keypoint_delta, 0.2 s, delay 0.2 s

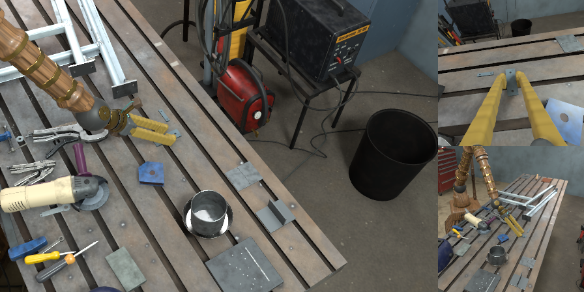R -73 1221 979, 59 71 38, 55 0 -84, 30. Camera 1247, 7 79 61, 100 -9 0

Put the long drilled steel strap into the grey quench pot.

R464499478500504495495504503
